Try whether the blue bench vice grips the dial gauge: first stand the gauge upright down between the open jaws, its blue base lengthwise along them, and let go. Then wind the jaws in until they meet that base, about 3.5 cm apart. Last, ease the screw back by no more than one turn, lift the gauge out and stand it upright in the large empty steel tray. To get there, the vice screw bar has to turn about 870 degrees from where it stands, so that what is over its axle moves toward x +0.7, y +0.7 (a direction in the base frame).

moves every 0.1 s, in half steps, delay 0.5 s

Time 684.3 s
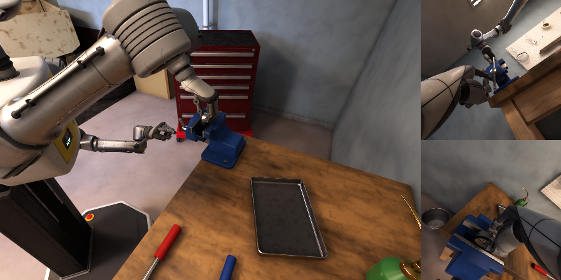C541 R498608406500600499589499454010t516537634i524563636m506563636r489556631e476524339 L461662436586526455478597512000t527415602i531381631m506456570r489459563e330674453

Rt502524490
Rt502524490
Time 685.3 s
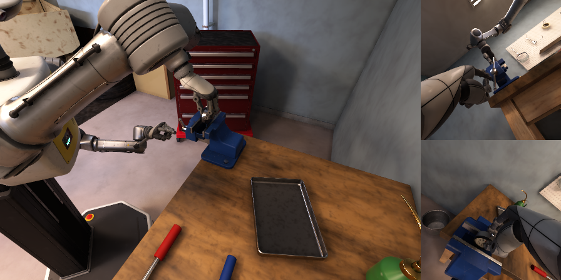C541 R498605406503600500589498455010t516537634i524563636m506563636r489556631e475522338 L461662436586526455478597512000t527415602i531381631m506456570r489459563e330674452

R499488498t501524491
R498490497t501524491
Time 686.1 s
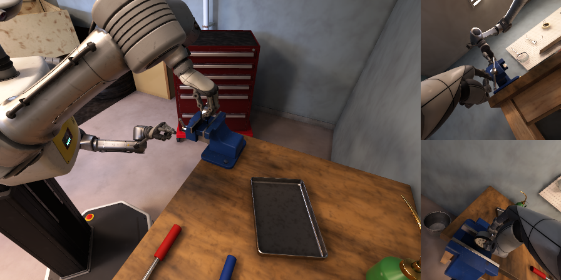C541 R499602406503600501589498455010t516537634i524563636m506563636r489556631e474521337 L461662436586526455478597512000t527415602i531381631m506456570r489459563e330674453

R497442499t501524491e481474493
R497434499t501524491
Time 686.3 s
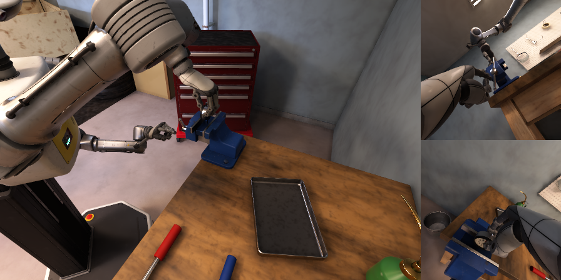C541 R498601406503600501589498455010t516537634i524563636m506563636r489556631e474521337 L461662436586526455478597512000t527415602i531381631m506456570r489459563e330674453

R508442486501500497500t501524491
R524456463t501524491
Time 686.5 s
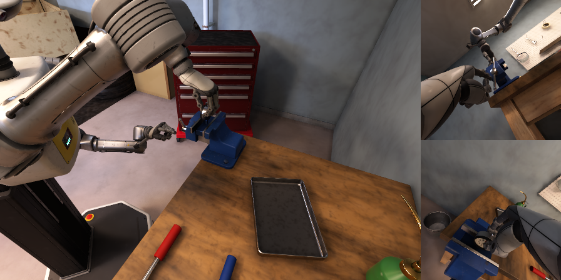C541 R498601406503600501589497455010t516537634i524563636m506563636r489556631e474521337 L461662436586526455478597512000t527415602i531381631m506456570r489459563e330674453

R543474437500498500500t501524491
R557492417t501524491
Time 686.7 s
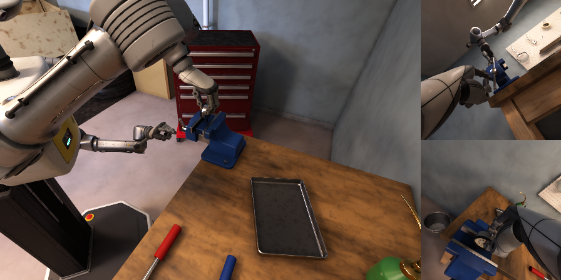C541 R498598407503600501589497455010t516536634i524563636m507563636r489556631e473519336 L461662436586526455478597512000t527415602i531381631m506456570r489459563e330674452

R565504407t501524491
R566506406t501524491
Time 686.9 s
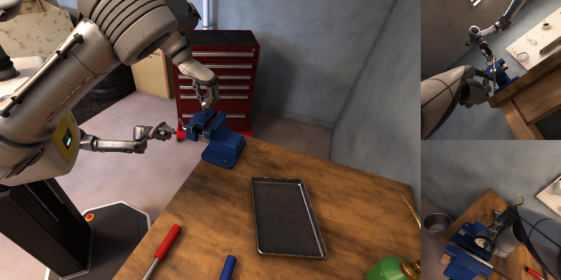C541 R498592407504600501589497455010t516536634i524563636m507563636r489556631e471516335 L461662436586526455478597512000t527415602i531381631m506456570r489459563e330674453

R566506406501498497500t501524491e497520419
R565504407t500524491e493520422
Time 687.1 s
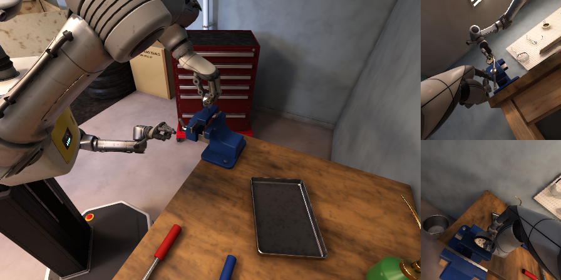C541 R500588405504600501589497455010t516536634i524563636m507563636r489556631e470515331 L461662436586525455478597512000t527415602i531381631m506456570r489459563e330674453

R565504407499498498500t500524491e494522426
R565504407500498500500t500524491e492526432
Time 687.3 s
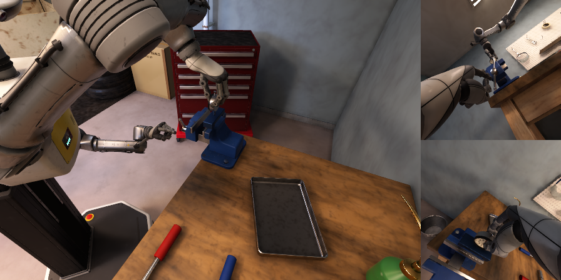C541 R507586395504600501590497456010t516536634i524563636m507563636r489556631e471516322 L461662436586526455478597512000t527415602i531381631m506456570r489459563e330674453

R566506406t500524491e490526435
R565506407499498498500t500524491e490528443
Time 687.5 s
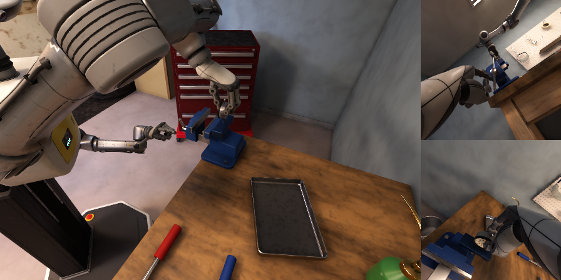C541 R512587388504600501590497456010t516536634i524563636m507563636r489556631e471518313 L461662436586526455478597512000t527415602i531381631m506456570r489459563e330674453

R564502410t500524491e490526447
R566504409501498497500t500524491e492528453
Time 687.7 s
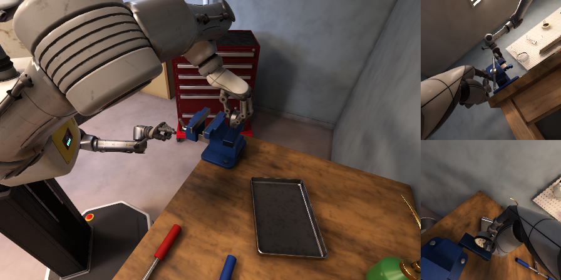C541 R521589375504600502590497457010t516536634i524563636m507563636r489556631e470520304 L461662436586526455478597512000t527415602i531381631m506456570r489459563e330674453

R564508410t500524491e493526459
R561518412t500524491e496528467
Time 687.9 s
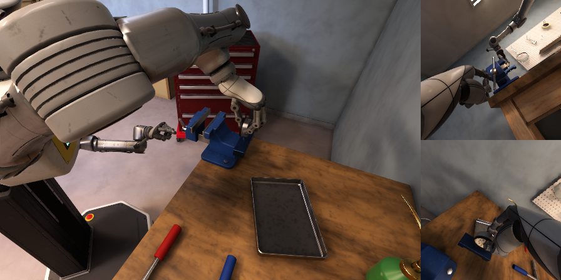C541 R528589366504600501591497458010t516536634i524563636m507563636r489556631e469523297 L461662435586526455478597512000t527415602i531381631m506456570r489459563e330674453

R549534431501498497500t500524491
R532554456t500524491
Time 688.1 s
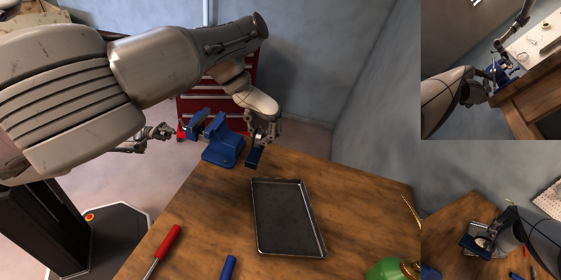C541 R535590356504600501591497459010t516536634i524563636m507563636r489556631e468526290 L461662435586526455477597512000t527415602i531381631m506456570r489459563e330674453

R515568479t500524491
R502576496t500524491
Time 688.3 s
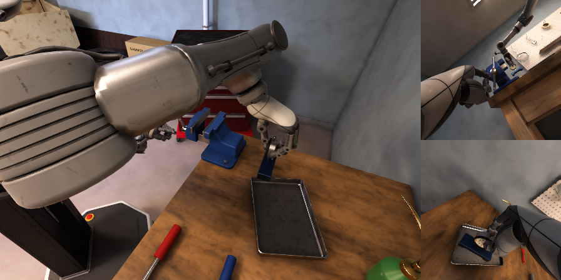C541 R541591348504600501591497459010t516536634i524563636m507563636r489556631e467528285 L461662435586526455477597512000t527415602i531381631m506456570r489459563e330674453

R497574502t500524491
R495564503t500524491
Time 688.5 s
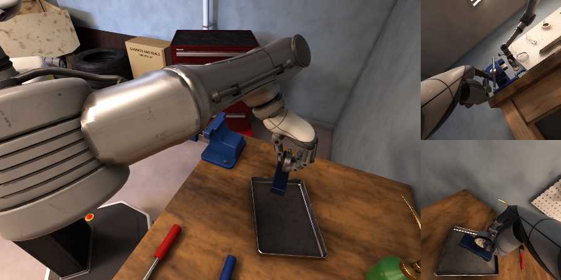C541 R549594336504600501591497459010t516536634i524563636m507563636r489556631e466531281 L461662435586526455477597512000t527415602i531381631m506456570r489459563e330674453

R497548502500500500500t500524491
R497536502t500524491
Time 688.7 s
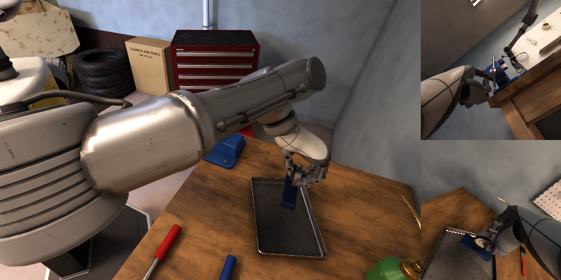C541 R554599331504600502592497460010t516536634i524563636m507563636r489556631e466535279 L461662435586526455477597512000t527415602i531381631m506456570r489459563e330674453

R497520502t500524491
R495506503t500524491
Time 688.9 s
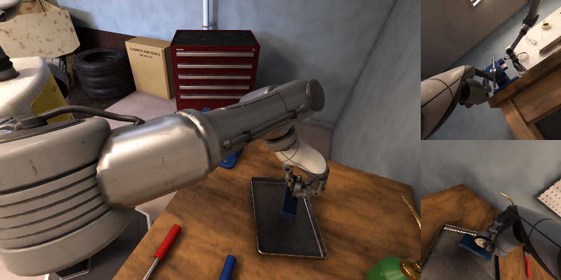C541 R554606329504600502592497460010t516536634i524563636m507563636r489556631e468538279 L461662435586526455477597512000t527415602i531381631m506456570r489459563e330674453

R497496502t500524491
Rt500524491
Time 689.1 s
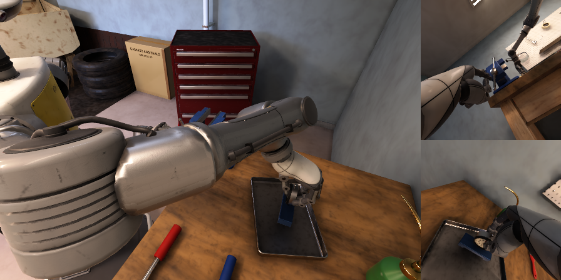C541 R554614329505600501592496460010t516536634i524563636m507563636r489556631e469540279 L461662435586526455477597512000t527415602i531381631m506456570r489459563e330674453

Rt500524491
Rt500524491
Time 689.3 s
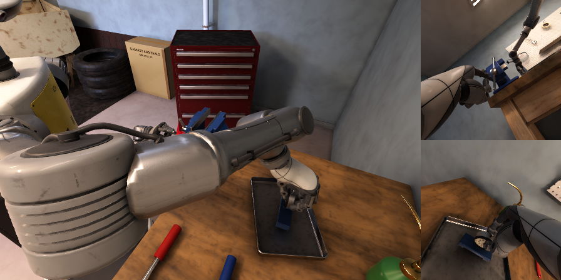C541 R554620330504600501592497460010t516536634i524563636m507563636r489556631e470542279 L461662435586526455477597512000t527415602i531381631m506456570r489459563e330674453

R497494502t500524491
R496494505t500524491
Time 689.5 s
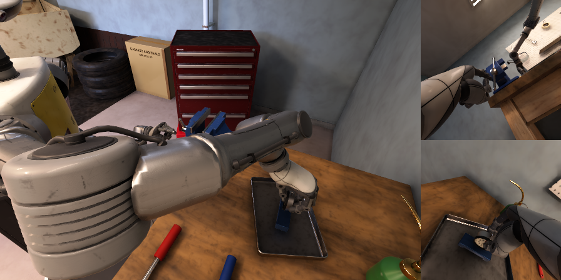C541 R554622330504600501592497460010t516536634i524563636m507563636r489556631e471542279 L461662435586526455477597512000t527415602i531381631m506456570r489459563e330674453

Rt500524491
Rt500524491
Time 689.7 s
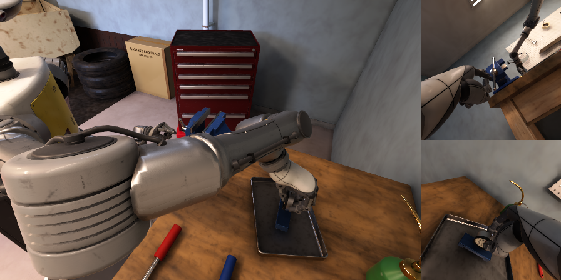C541 R554622330504600502592497460010t516536634i524563636m507563636r489556631e471542279 L461662435586526455477597512000t527415602i531381631m506456570r489459563e330674453

Rt500524491
Rt500524491
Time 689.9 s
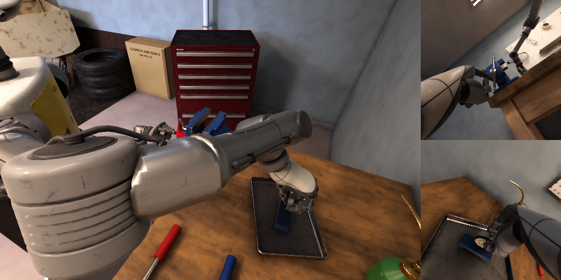C541 R554622330504600502592497460010t516536634i524563636m507563636r489556631e471542279 L461662435586526455477597512000t527415602i531381631m506456570r489459563e330674453

R498496501t500518494i499488496m499492497
Rt500506499i500496499m500497499
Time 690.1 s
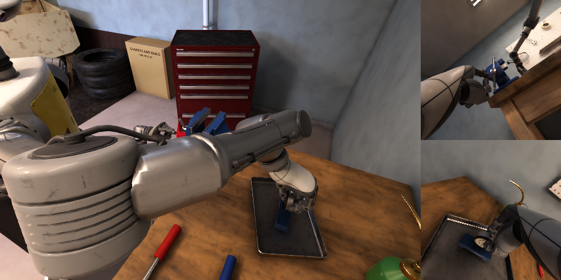C541 R554622330504600502592497460010t516536634i524563636m507563636r489556631e471542280 L461662435586526455477597512000t527415602i531381631m506456570r489459563e330674453

R497498502t500499500i499500500m500501500
Ri499501500r500501500
Rr500502500
Rt500500499i500501500m500501500r500502500
Rt500497499i500503499m500503499r500504500
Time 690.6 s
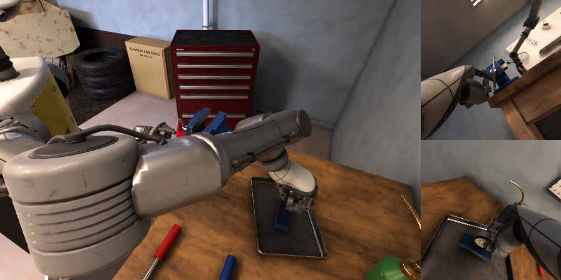C541 R554622330504600502592497460010t516536634i525563636m507563636r489556631e471542280 L461662435586526455477597512000t527415602i531381631m506456570r489459563e330674453

Rt499494500i500507499m500507499r500509500
Rt499492500i500510499m500509499r500513500
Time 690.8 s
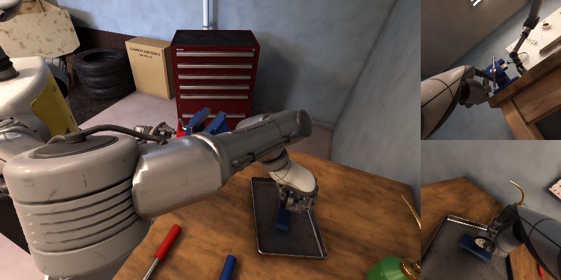C541 R554621330504600502592497460013t516535635i525563636m507564636r489556631e471542280 L461662435586526455478597512000t527415602i531381631m506456570r489459563e330674453

Rt498491500i500510500m500510500r500515500
R497492499t498490500i500510500m500510500r500512500
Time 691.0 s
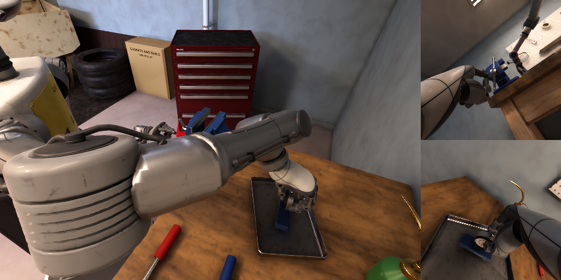C541 R554621330505600502592497460014t516534634i524565636m507565636r489557631e471542280 L461662435586526455478597512000t527415602i531381631m506456570r489459563e330674453

R497468499t498490500i500510500m500510500r500513500e495486503
R497440502t498489500i500510500m500510500r500513500e489476502
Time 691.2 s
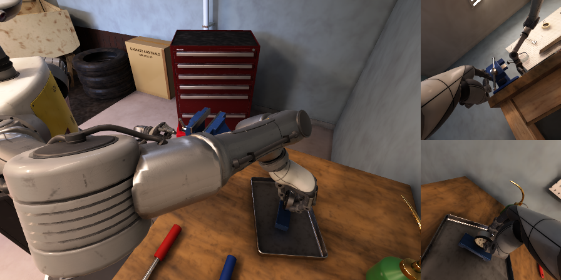C541 R554622330504600502592497460016t516534634i524566636m507566636r489559631e471543280 L461662435586526455477597512000t527415602i531381631m506456570r489459563e330674453

R497418502t498490500i500510500m500510500r500513500e486470500
R496412500e487474499
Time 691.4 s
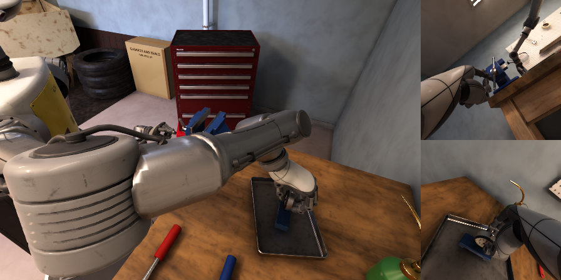C541 R554622330504600502592497460026t515529634i524572635m507572635r489566631e471543280 L461662435586526455478597512000t527415602i531381631m506456570r489459563e330674453

R498422501
R498440501
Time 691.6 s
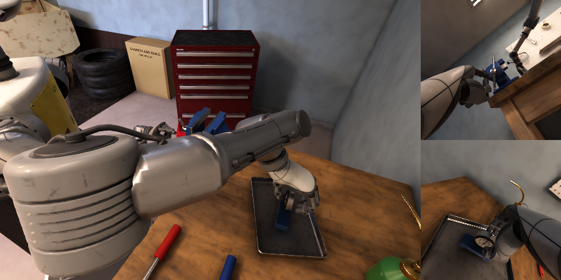C541 R554622330504600502592497460035t514525634i524577635m507577635r489574631e471542280 L461662435586526455478597512000t527415602i531381631m506456570r489459563e330674453

R498466501
hold
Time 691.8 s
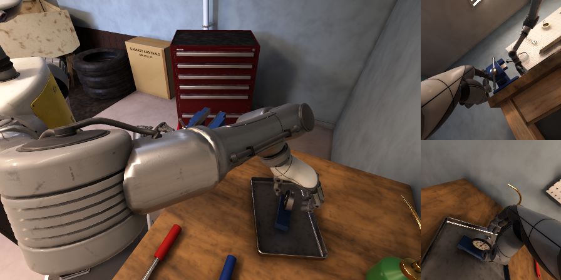C541 R554616330505600502592496460052t513517634i524585635m507585635r489584631e469540280 L461662435586526455477597512000t527415602i531381631m506456570r489459563e330674453

hold
hold
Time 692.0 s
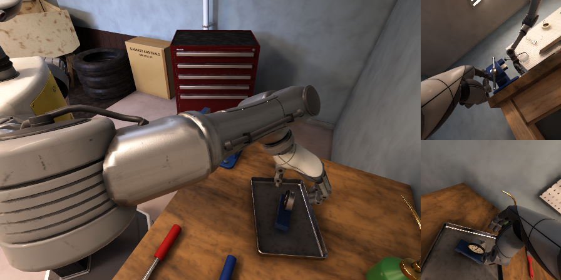C541 R554607330505600502592496460063t512511634i524590635m507590635r489591631e468537279 L461662435586526455478597512000t527415602i531381631m506456570r489459563e330674453

hold
hold
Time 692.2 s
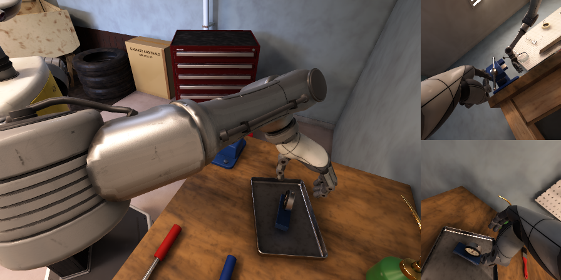C541 R554601330505600502592496460065t512510634i524591635m507591635r489592631e467535279 L461662435586526455478597512000t527415602i531381631m506456570r489459563e330674452

hold
hold
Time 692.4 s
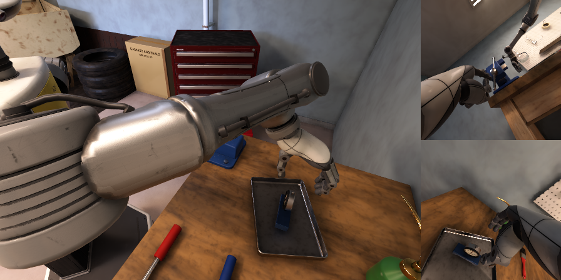C541 R554599330504600502592497460065t512510634i524591635m507591635r489592631e466535279 L461662435586526455478597512000t527415602i531381631m506456570r489459563e330674453

hold
hold
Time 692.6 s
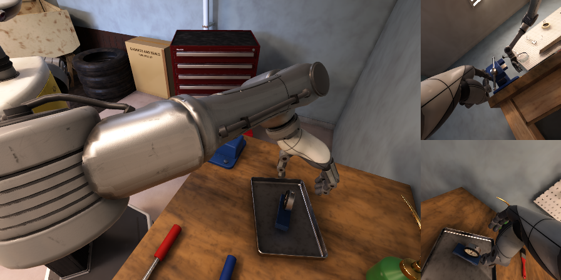C541 R554599330504600502592497460065t512510634i524591635m507591635r489592631e466535279 L461662435586526455477597512000t527415602i531381631m506456570r489459563e330674453

hold
hold
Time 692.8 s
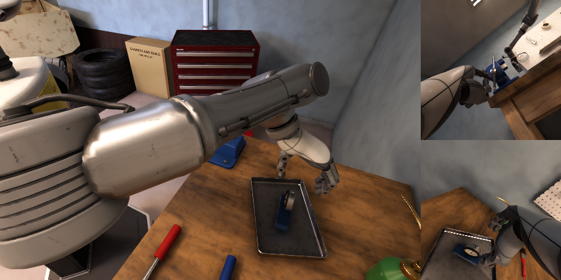C541 R554599330504600502592497460065t512510634i524591635m507591635r489592631e466535279 L461662435586526455478597512000t527415602i531381631m506456570r489459563e330674453

hold
hold
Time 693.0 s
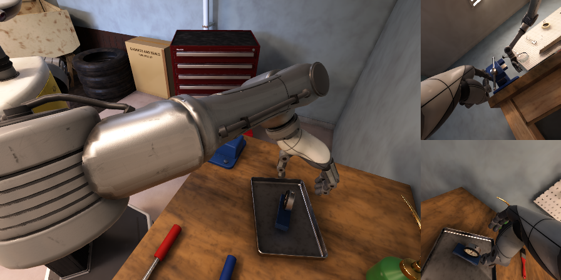C541 R554599330504600502592497460065t512510634i524591635m507591635r489592631e466535279 L461662435586526455478597512000t527415602i531381631m506456570r489459563e330674453

done
